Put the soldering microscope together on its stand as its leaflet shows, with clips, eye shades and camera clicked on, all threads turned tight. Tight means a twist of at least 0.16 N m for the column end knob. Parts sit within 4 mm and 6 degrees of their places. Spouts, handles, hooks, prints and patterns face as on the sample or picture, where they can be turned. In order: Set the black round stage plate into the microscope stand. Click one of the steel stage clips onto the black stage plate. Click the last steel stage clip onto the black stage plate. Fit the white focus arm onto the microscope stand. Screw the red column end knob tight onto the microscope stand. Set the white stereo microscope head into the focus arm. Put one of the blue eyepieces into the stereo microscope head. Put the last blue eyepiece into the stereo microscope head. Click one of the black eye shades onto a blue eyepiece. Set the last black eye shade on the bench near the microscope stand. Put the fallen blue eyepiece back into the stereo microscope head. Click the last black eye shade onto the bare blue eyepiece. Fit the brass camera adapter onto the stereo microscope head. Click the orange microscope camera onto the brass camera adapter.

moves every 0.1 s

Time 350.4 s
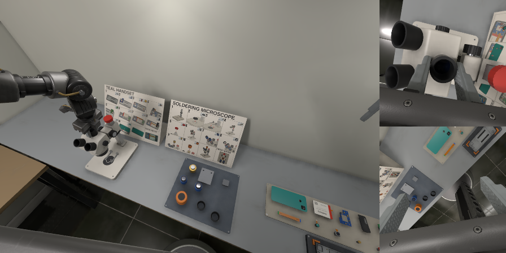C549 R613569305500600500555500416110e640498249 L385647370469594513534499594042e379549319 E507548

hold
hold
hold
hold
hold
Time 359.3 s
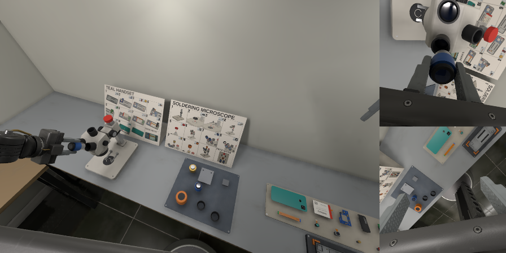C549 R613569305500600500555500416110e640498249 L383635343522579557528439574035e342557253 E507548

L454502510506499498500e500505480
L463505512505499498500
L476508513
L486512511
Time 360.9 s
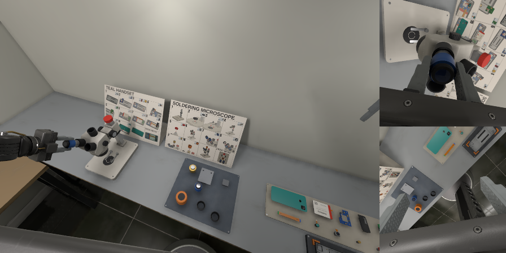C549 R613569305500600500555500416110e640498249 L371644352522576561527435571035e343558257 E507548

L501503503
hold
L500500500
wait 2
L501504503
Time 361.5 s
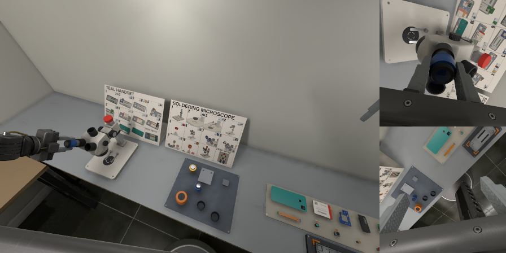C549 R613569305500600500555500416110e640498249 L371645353522576561527435571035e343558259 E507548

L503508507
L503509508
L503507506
L501504503
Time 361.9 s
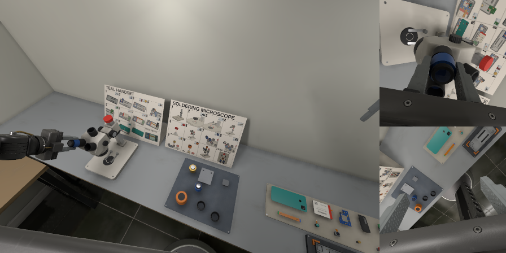C549 R613569305500600500555500416110e640498249 L372648356522576561527435571035e344559263 E507548

hold
hold
hold
hold
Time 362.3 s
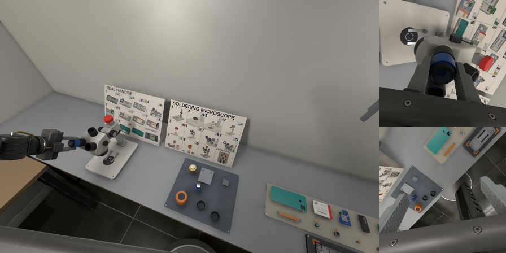C549 R613569305500600500555500416110e640498250 L372648356522576561527435571035e344559263 E507548

L500501501500500500510
hold
hold
hold
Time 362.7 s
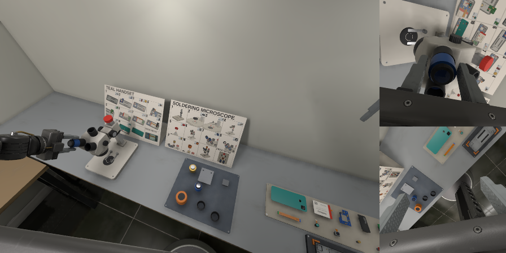C549 R613569305500600500555500416110e640498249 L372648356522576561527435571045e344559263 E507548

hold
hold
L498491493
L496484486
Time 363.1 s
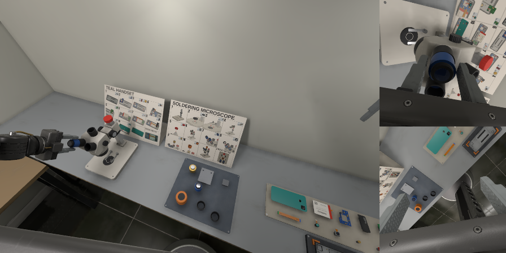C549 R613569305500600500555500416110e640498249 L371646355522576561527435571045e344559262 E507548

L495477480
L499477479499500500509
L514483479497500501500
L532492480495501502500
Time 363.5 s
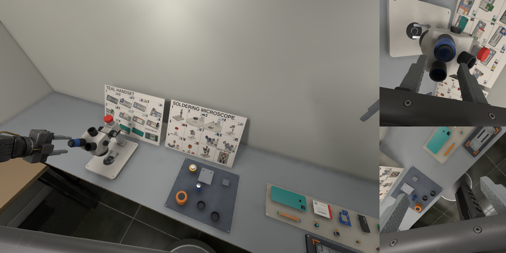C549 R613569305500600500555500416110e640498250 L372639348522577560527436572048e342558252 E507548

L548501483493501503500
L556507486492501503500
L559511487492500503500
L558513488492500503500
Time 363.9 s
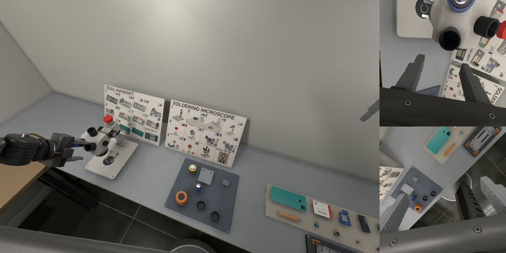C549 R613569305500600500555500416110e640498249 L391641342519583552530444577054e343557260 E507548

L558513489492501503500
L558514490492501503500e521500566
L558516491493501503500
L558516492493501503500
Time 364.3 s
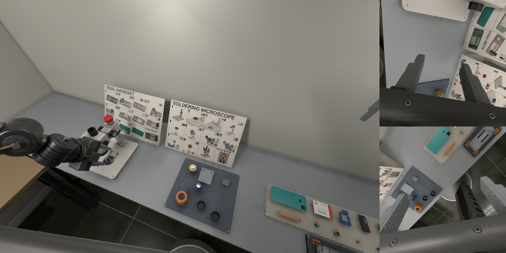C549 R613569305500600500555500416110e640498249 L416647338516589543533454582054e350558283 E507548

L558518491492501503500
L558517491492501503500
L558518491492500503500e565503576
L558518491492500503500e573503570
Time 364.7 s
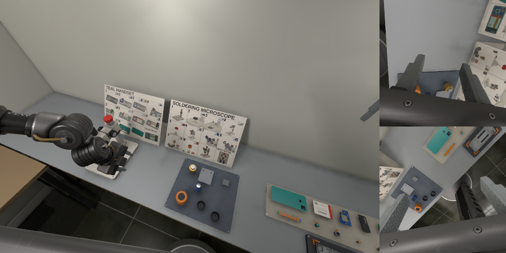C549 R613569305500600500555500416110e640497249 L437654334512593534535464586054e369560311 E507548

L557519492492500503500e577505560
L557519492492501503500e578509548
L557520493492501503500e578510539
L557520493493501503500
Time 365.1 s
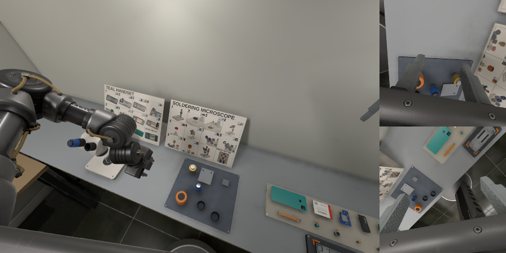C549 R613569305500600500555500416110e639498249 L459661332509597524537475589054e398562331 E507548

L556520493493501503500
L556521492493500503500
L556522493492500503500
L555523493492501503500
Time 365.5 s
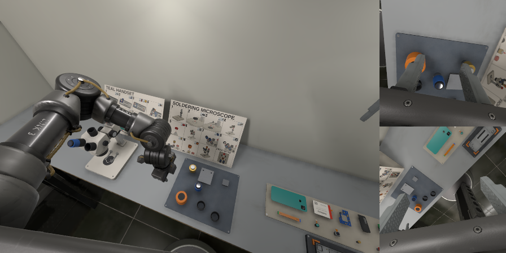C549 R613569305500600500555500416110e639498249 L480670329505599514538485591054e424569338 E507548

L554524494492501502500e560519499
L553525494493501502500
L552526494493501502500
L547526494494501502500
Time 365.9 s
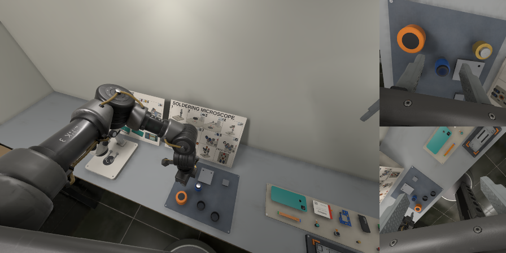C549 R613569305500600500555500416110e639498249 L498678327502600505540494591054e446577337 E507548

L539525496495500502500
L531524497497500501500
L521522498
L513519499
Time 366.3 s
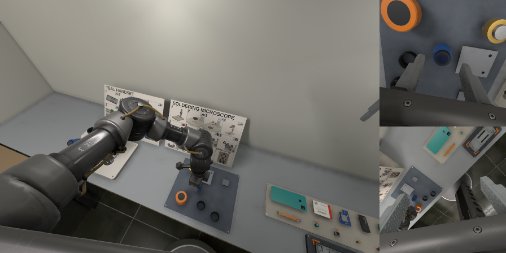C549 R613569305500600500555500416110e639498249 L511688325500600500540500591054e460585332 E507548

L505512499500500500500
hold
hold
hold
hold
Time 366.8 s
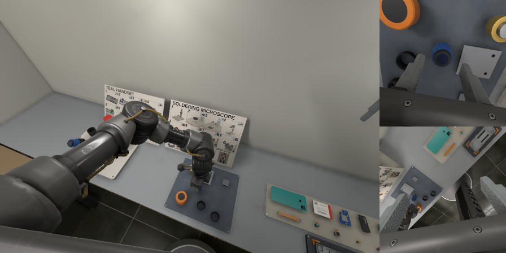C549 R613569305500600500555500416110e639498249 L512690325500600500540500592054e462587330 E507548

L499507501
L498515501
L498521500
L499520500500500499500
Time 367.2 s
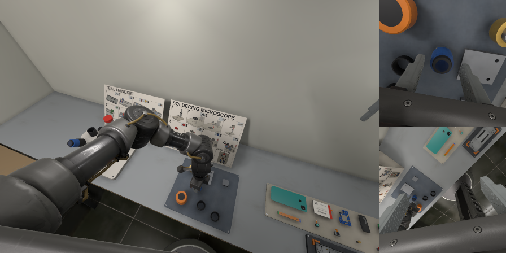C549 R613569305500600500555500416110e640498249 L511696326500600500540500592054e462590329 E507548

L500518499
L499515500
L500510499
hold
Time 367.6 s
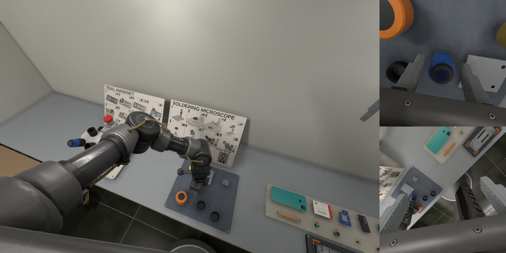C549 R613569305500600500555500416110e640498249 L511701325500600500540500592054e462594327 E507548

hold
L500500500500500500460
L500500500500500500460
L500500500500500500460
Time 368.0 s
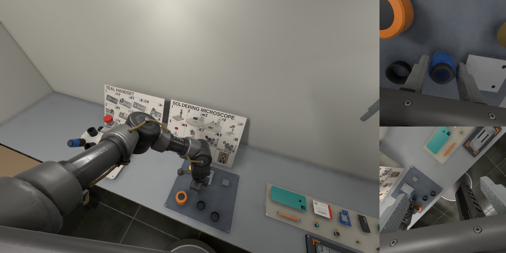C549 R613569305500600500555500416110e639498249 L511701325500600500540500592041e463594327 E507548

L499500500500500500460
L499500500500500500490
L499500500500500500490
L500500500500500500490
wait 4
L499489500e499490505
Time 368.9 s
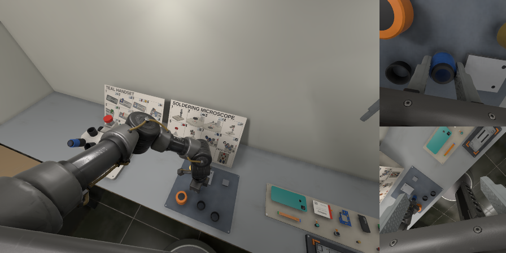C549 R613569305500600500555500416110e640498249 L511701326500600500540500592035e463594327 E507548

L496478500501500499500e493481511
L484467502504500499500e477474517
L471463502506500498500e464474519
L459462503507500497500e452472519
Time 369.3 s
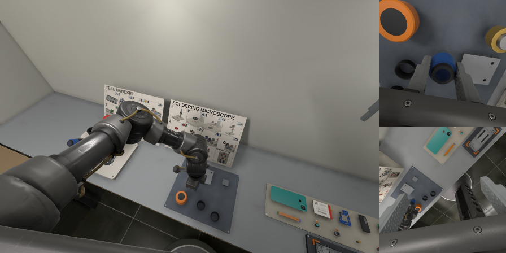C549 R612569305500600500555500416110e639498249 L506691326502600505540495591035e455586332 E507548

L453465503507499497500
L449467504508499497500
L449469504508499497500
L448470504508499497500
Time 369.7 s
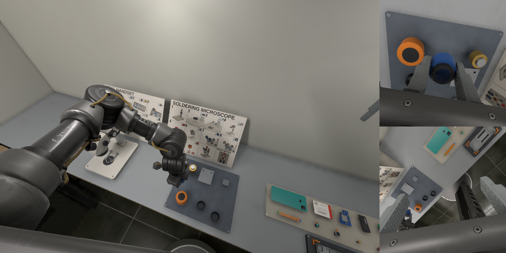C549 R613569305500600500555500416110e640498249 L491679327506599514539485591035e436577337 E507548

L448472503507499498500e445478500
L447473504508499498500e444477497
L447474504508500497500e439478491
L446474504508500497500
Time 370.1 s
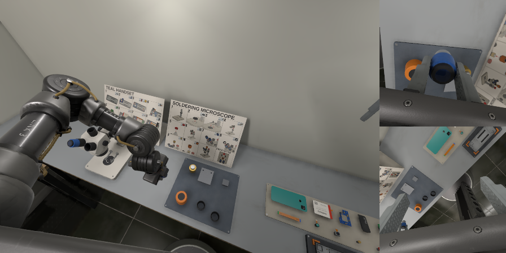C549 R613569305500600500555500416110e639498249 L468667329510596525537473589035e414568336 E507548

L445475505508500497500
L445475505508499497500
L445476505508499497500
L445476505508499497500
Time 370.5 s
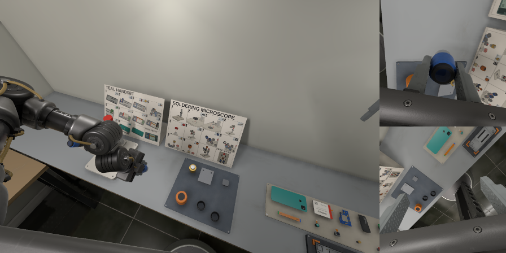C549 R613569305500600500555500416110e640498249 L448658331513593535535462586035e385563323 E507548

L445477506508499497500e421492432
L445477506508499496500e427491421
L445477506508500496500
L444478506509500497500
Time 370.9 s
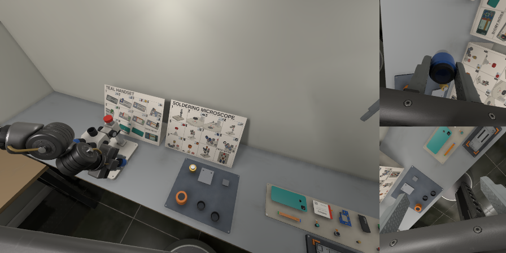C549 R613569305500600500555500416110e640498249 L427649333517588544532453582035e357560296 E507548

L444478507509500497500
L443480508509499497500
L444481509508499497500
L446483510508499497500
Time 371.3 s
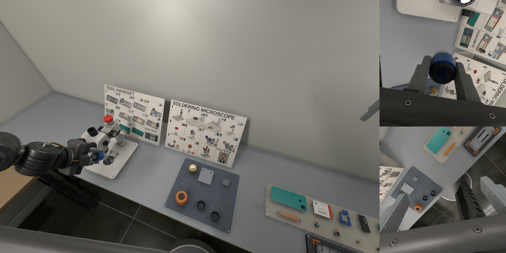C549 R613569305500600500555500416110e640498249 L408642336520582553530443577035e344558265 E507548

L449485511507500497500
L455490511506500497500
L463495512504500498500
L475502513503499499500
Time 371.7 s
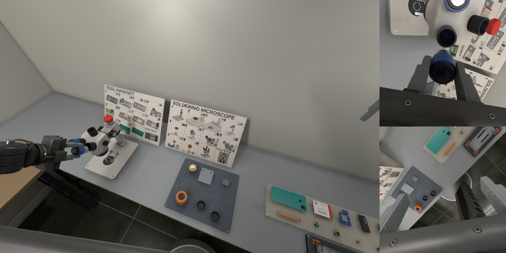C549 R613569305500600500555500416110e640498249 L390637339523577560528436572035e342557250 E507548

L485507513
L494507508
L498503504
hold
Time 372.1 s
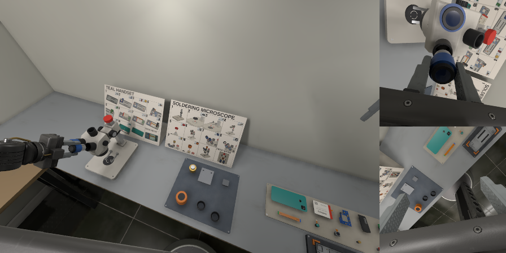C549 R613569305500600500555500416110e640498249 L384639343523576561527435571035e342557251 E507548

L500499499
hold
L501502502
L503507506
